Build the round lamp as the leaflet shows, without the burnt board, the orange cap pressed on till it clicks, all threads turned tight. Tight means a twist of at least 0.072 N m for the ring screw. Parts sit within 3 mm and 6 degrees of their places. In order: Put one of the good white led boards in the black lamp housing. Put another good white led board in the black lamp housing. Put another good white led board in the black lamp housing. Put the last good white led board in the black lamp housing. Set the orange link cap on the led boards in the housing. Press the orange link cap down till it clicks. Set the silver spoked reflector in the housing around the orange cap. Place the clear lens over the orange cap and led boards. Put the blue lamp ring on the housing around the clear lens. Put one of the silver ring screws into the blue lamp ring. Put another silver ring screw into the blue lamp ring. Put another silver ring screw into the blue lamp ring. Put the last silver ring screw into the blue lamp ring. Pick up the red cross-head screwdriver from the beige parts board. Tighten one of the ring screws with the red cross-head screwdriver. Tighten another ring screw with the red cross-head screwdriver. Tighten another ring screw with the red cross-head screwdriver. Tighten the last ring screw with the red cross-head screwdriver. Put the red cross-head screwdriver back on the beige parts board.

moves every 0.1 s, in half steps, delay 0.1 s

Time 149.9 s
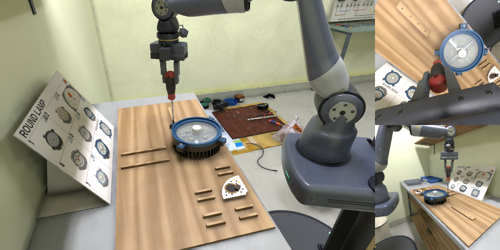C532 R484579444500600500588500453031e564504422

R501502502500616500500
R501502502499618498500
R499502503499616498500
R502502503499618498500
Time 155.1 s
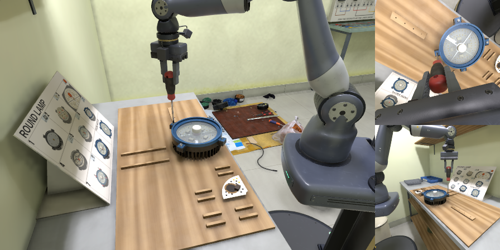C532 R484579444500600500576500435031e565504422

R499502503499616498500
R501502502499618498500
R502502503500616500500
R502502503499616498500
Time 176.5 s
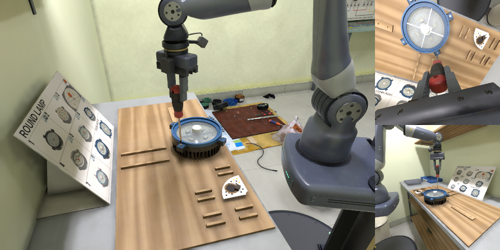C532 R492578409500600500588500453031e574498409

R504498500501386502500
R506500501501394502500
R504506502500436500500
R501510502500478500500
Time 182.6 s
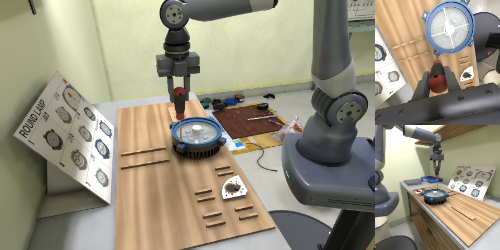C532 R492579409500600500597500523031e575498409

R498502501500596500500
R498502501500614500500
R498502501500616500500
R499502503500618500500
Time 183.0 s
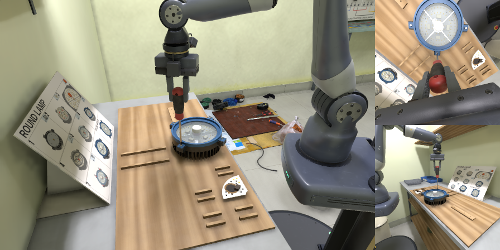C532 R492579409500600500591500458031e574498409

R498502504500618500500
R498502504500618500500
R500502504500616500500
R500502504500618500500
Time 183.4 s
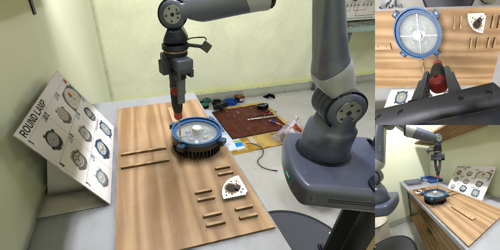C532 R491579410500600500529500404031e573498409

R502502503500618500500
R502502503500616500500
R503502505500616500500
R503502505500616500500
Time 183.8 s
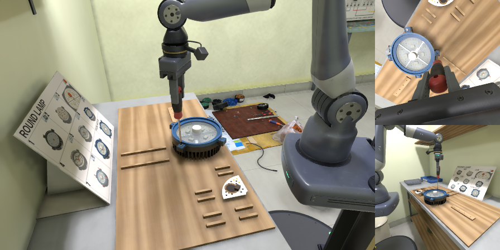C532 R491579410500600500446500416031e574498410

R504502502500616500500
R504502502500618500500
R504502502500616500500
R504502502500618500500
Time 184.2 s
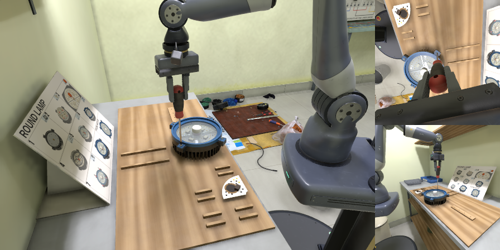C532 R492579411500600500401500485031e574498410

R506502501500618500500
R504502500500618500500
R504502500500616500500
R503502498500618500500
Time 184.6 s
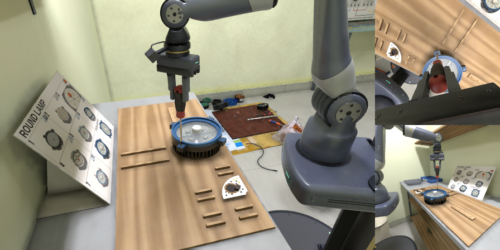C532 R492579411500600500424500565031e575498410

R503502498500608500500
R502496499500562500500
R501490502500506500500
R499488503500448500500
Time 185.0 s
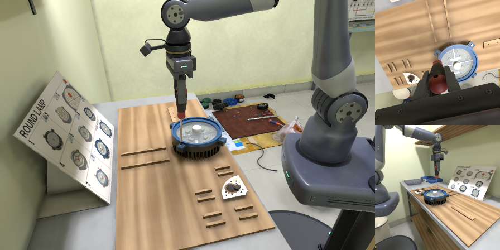C532 R493579410500600500472500596031e575498409

R500494504500408500500
R499498503500390500500
R499498503500386500500
R498498501500386500500
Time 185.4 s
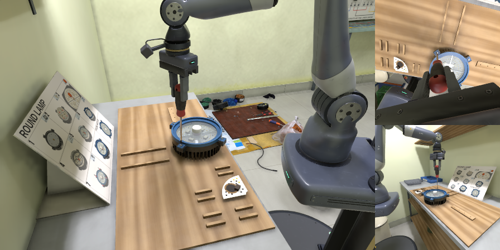C532 R492578411500600500419500558031e575498410

R498498501500388500500
R500498500500388500500
R500500500500388500500
R500500500500388500500
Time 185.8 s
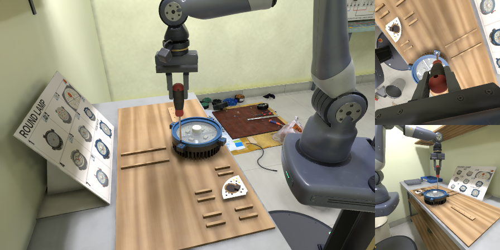C532 R492578411500600500402500478031e574498410

R499498498500386500500
R499498498500386500500
R502498499500388500500
R502498499500386500500
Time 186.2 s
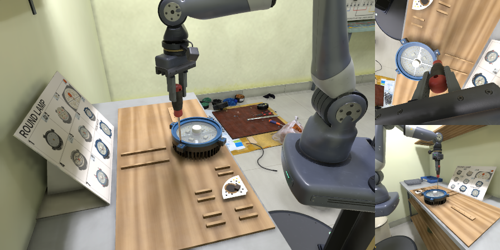C532 R491578410500600500452500412031e574498409

R502498499500386500500
R502498499500386500500
R503498498500386500500
R503498498500388500500
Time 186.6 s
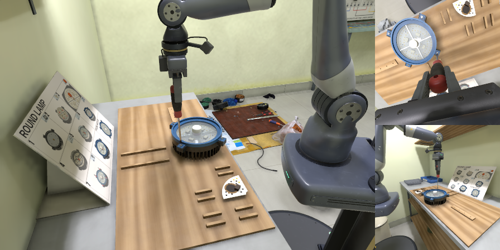C532 R491578410500600500523500403031e574498409

R504500500500388500500
R504500500500386500500
R504498500498388501500
R504498500498388501500
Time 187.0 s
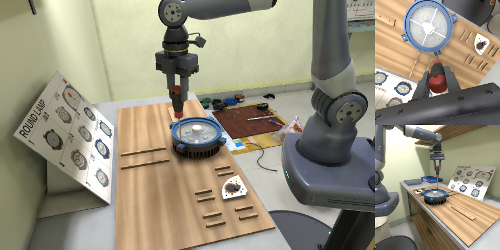C532 R492578409500600500592500462031e574498409

R506500501501394502500
R504506502501434502500
R501510502500476500500
R501508502
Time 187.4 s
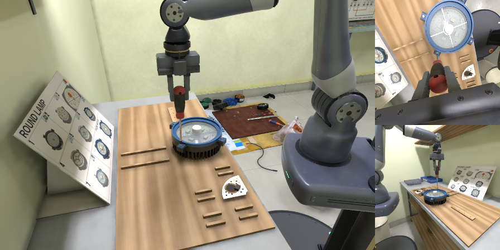C532 R492579409500600500598500522031e575498409

hold
hold
R500502500500548500500
R498502501500596500500
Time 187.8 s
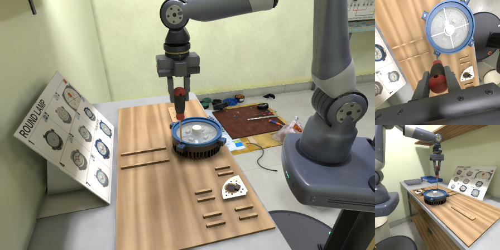C532 R492579409500600500598500519031e575498409

R498502501500614500500
R498502501500616500500
R499502503500616500500
R499502503500616500500
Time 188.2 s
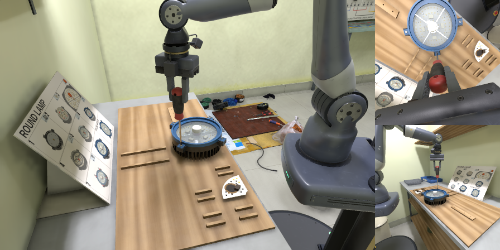C532 R492579409500600500580500440031e574498409

R499502503500618500500
R499502503500618500500
R500502504500618500500
R500502504500618500500
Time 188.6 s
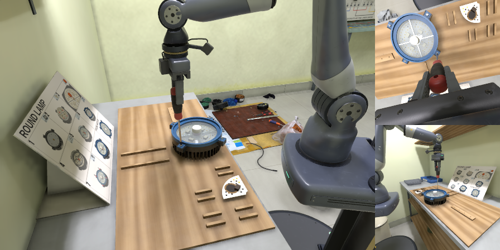C532 R491579410500600500508500400031e574498409

R502502506500618500500
R503502505500612500500
R502502503500584500500
R502502503500556500500
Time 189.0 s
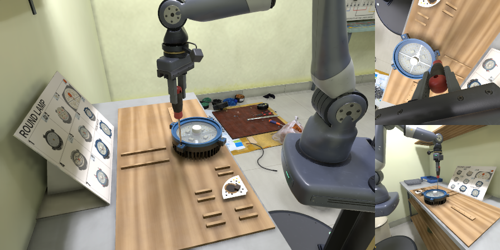C532 R491579411500600500432500426031e574498410

R501502502500542500500
R503502501500540500500
R503502501500540500500
R503502501500540500500
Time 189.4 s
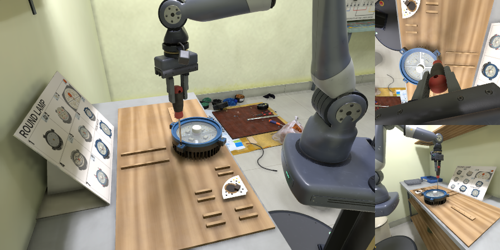C532 R492579411500600500413500451031e574498410

R501502502500540500500
R501502502500538500500
R504502502500540500500
R504502502500540500500
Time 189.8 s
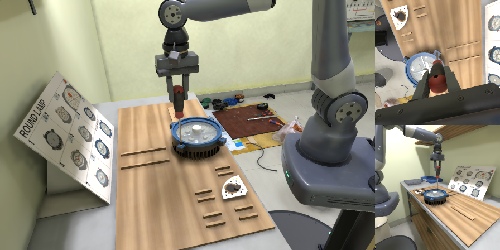C532 R492579411500600500403500478031e574498410

R503502501500540500500
R503502501500544500500
R503502501500570500500
R503502501500594500500
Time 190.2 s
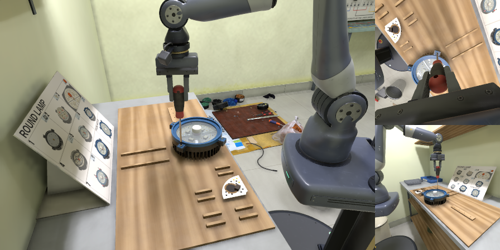C532 R492579411500600500401500510031e574498410

R503502501500582500500
R503502501500558500500
R503502501500544500500
R503502501500540500500
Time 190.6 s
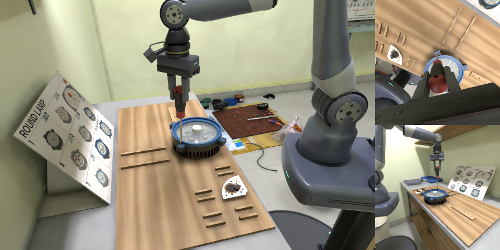C532 R492579411500600500419500559031e575498410

R503502501500540500500
R503502501500544500500
R503502501500570500500
R503502498500590500500
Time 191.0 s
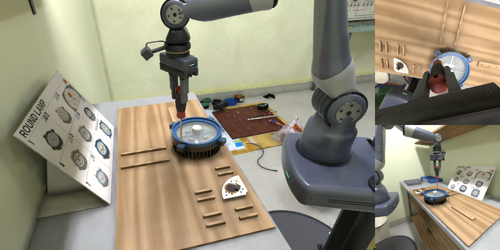C532 R493579411500600500443500582031e575498410

R502496499500558500500
R501488502500506500500
R501488502500448500500
R501494502500406500500
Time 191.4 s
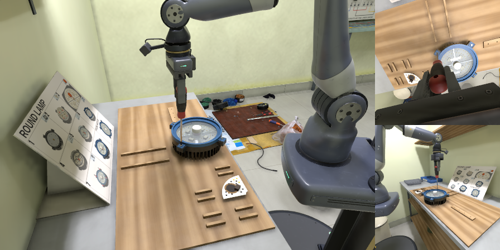C532 R493578411500600500465500594031e575498410

R499498503500388500500
R498500504500388500500
R499498503500414500500
R501498502500442500500
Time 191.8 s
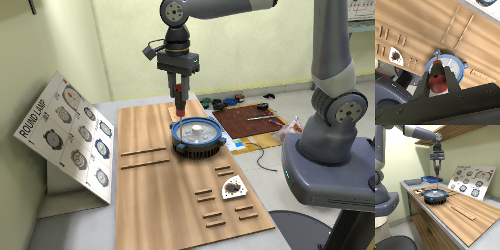C532 R492578411500600500409500541031e575498410

R501498502500458500500
R500500500500462500500
R500498500498462501500
R500498500498462501500
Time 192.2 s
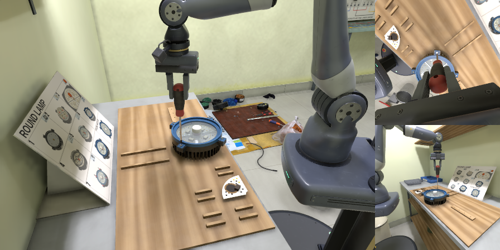C532 R492578411500600500400500509031e575498410

R501498502500462500500
R501500502500462500500
R503498501500460500500
R502498499500460500500
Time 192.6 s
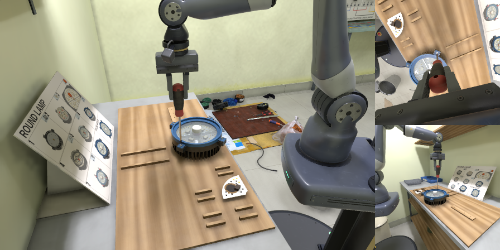C532 R492578411500600500402500481031e574498410

R500498500500462500500
R500500500500456500500
R500498500500430500500
R500498500501400502500
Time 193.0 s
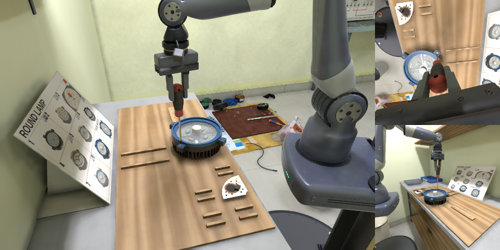C532 R491578411500600500414500449031e574498410

R502498499501386502500
R502498499500384500500
R501498497500382500500
R502500499500392500500
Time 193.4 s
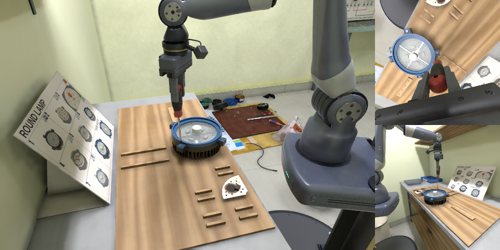C532 R491578410500600500481500402031e574498409

R503506498500432500500
R503512501500474500500
hold
R501502502
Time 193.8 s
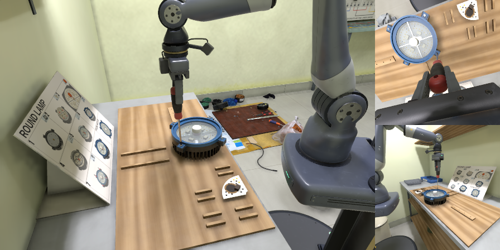C532 R491579410500600500523500403031e574498409

hold
hold
R501502502500544500500
R501502502500588500500
R502502503500606500500
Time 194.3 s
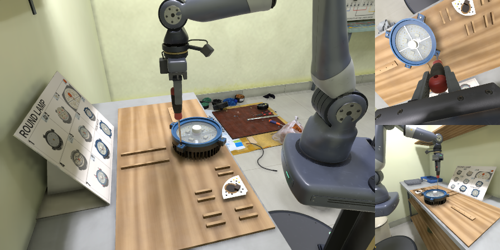C532 R491579410500600500492500400031e574498409

R502502503500608500500
R502502503500608500500
R502502503499602498500
R502502503500578500500
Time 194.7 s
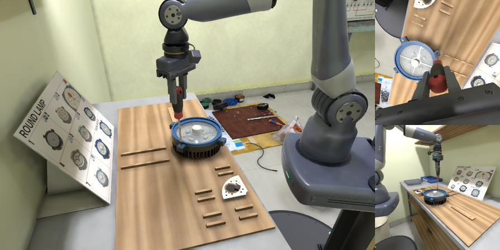C532 R491580410500600500425500434031e574498409

R502498499500468500500
hold
hold
hold
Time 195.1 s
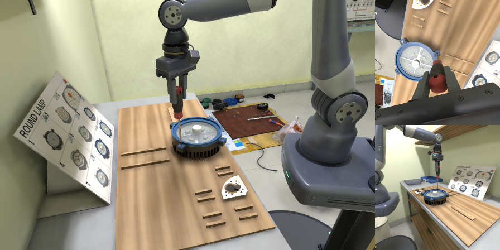C532 R491580410500600501435500424031e574498409

hold
R502500503497532499500
R503502505497560499500
R502504503497546499500
R501504502500518500500
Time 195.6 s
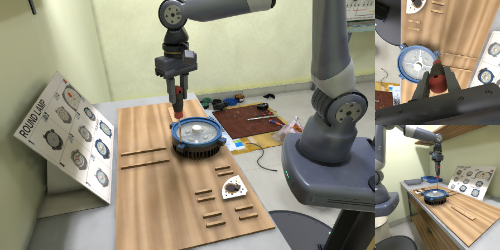C532 R492580411500600500418500443031e574498410

hold
R503504501500502500500
R503502501500500500500
R501502502500494500500
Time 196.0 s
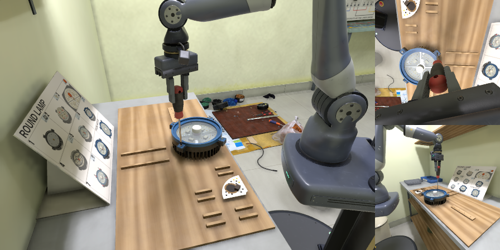C532 R492580411500600500416500445031e574498410

R500500500500488500500
R500494500500488500500
R503484501
R506470501500492500500
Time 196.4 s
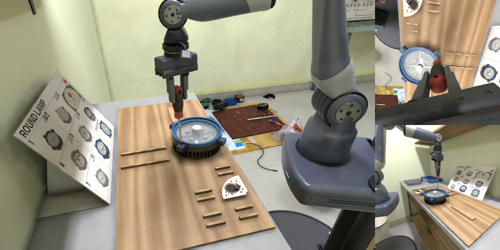C532 R491579411500600500420500440031e574498410

R508464502500484500500
R515468505500460500500
R523474507500434500500
R528482506498422501500
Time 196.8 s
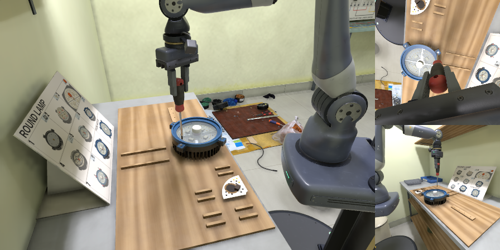C532 R493572411500600500435500424031e578497410

R529490505500420500500
R529494508500420500500
R528496506500420500500
R528500506500420500500
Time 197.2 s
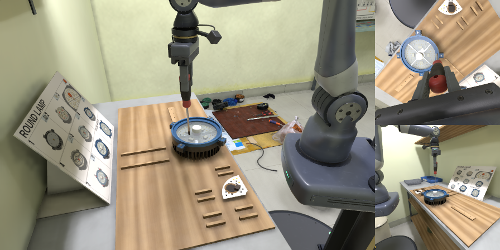C532 R499570412500600499489499401031e584495410

R529502508501418502500
R529500508500418500500
R528500506500420500500
R528502506500420500500
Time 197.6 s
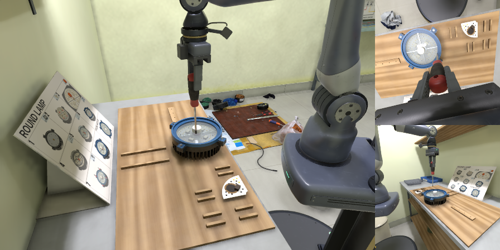C532 R505571414500600500548500412031e589494410

R528502506500420500500
R528502506500420500500
R528502506500420500500
R528502506500420500500
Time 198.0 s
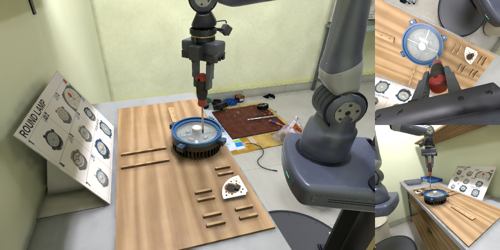C532 R511571415500600500589500455031e594493410

R528502506498420501500
R526502507498420501500
R529504508501418502500
R528504506501418502500
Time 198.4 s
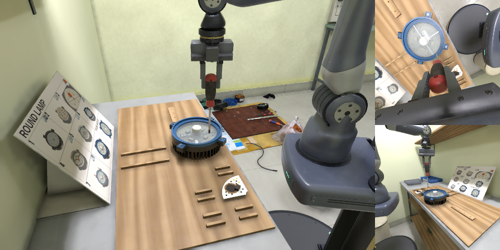C532 R517572416500600499599500513031e600492410

R528502506500418500500
R528504506500418500500
R528506506500420500500
R528508506500422500500
